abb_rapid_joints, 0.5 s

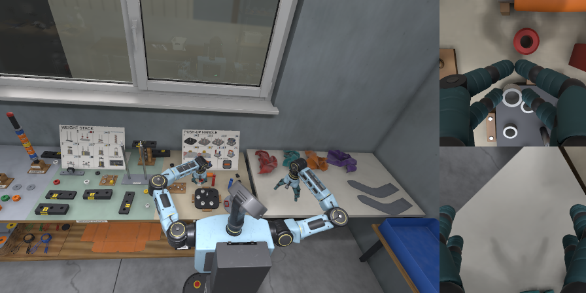R joints -23 99 45 113 -73 106 161, 378 -382 207, -1 0 -100, 65 76 -1, 112, tips 19 -66 131, 19 66 131, -19 66 131, -19 -66 131. L joints 98 31 -101 85 -94 75 -36, 580 132 69, 24 0 -97, 0 -100 0, 0, tips 19 9 128, 19 -7 127, -19 -18 131, -19 17 131. Torso joints 538. Base. Camera -457 186 1236, 76 -12 -64, -7 -99 10
T_ROB_R: MoveAbsJ [-22.8,99.0,44.6,113.0,-73.4,106.4,160.7], vmax, fine, tool0;
T_ROB_R: g_MoveTo 111.7;
T_ROB_R: Set_thumb [18.6,-65.9,131.1];
T_ROB_R: Set_index [18.6,65.8,131.2];
T_ROB_R: Set_middle [-18.6,65.8,131.2];
T_ROB_R: Set_ring [-18.6,-65.8,131.2];
T_ROB_L: MoveAbsJ [97.8,31.2,-101.3,84.7,-94.3,75.0,-35.5], vmax, fine, tool0;
T_ROB_L: g_MoveTo 0.0;
T_ROB_L: Set_thumb [18.8,9.3,128.3];
T_ROB_L: Set_index [18.6,-6.7,127.1];
T_ROB_L: Set_middle [-18.6,-17.6,130.7];
T_ROB_L: Set_ring [-18.6,17.0,131.1];
Set_torso [537.9];
Set_base [0.0,0.0,0.0];

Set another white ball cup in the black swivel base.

T_ROB_R: MoveAbsJ [-22.8,99.2,44.6,113.0,-73.3,106.4,160.7], vmax, fine, tool0;
T_ROB_R: Set_thumb [18.6,-65.8,131.2];
T_ROB_R: Set_index [18.6,65.7,131.2];
T_ROB_R: Set_middle [-18.6,65.7,131.2];
T_ROB_R: Set_ring [-18.6,-65.7,131.2];
T_ROB_L: MoveAbsJ [98.4,22.1,-102.4,87.8,-94.8,75.2,-23.1], vmax, fine, tool0;
T_ROB_L: Set_thumb [18.8,9.1,128.2];
T_ROB_L: Set_index [18.6,-6.3,126.9];
T_ROB_L: Set_middle [-18.6,-5.9,126.3];
T_ROB_L: Set_ring [-18.6,4.9,126.4];
Set_base [0.0,-0.1,0.0];
